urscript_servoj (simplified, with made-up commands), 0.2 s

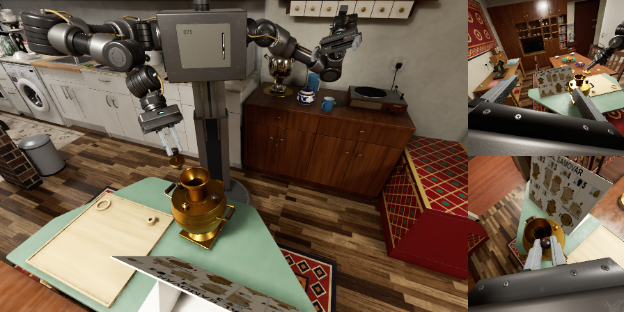R joints 101 30 -105 109 -50 -23 -46, 617 -107 349, 55 32 -77, 51 -86 0, 18. L joints 1 61 51 134 -64 10 -105, 445 398 556, 80 -58 -15, -59 -72 -37, 110. Torso joints 877. Base. Camera 1146 9 713, -79 8 -60, 11 99 -1
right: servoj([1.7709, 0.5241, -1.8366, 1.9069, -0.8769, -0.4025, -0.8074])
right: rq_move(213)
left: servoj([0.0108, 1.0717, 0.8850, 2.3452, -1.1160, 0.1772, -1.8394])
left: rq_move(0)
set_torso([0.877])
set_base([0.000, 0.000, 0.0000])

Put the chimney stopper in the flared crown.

right: servoj([1.7322, 0.4385, -1.8182, 1.7771, -0.8214, -0.3493, -0.9191])
right: rq_move(255)
set_base([0.000, 0.000, -0.0003])
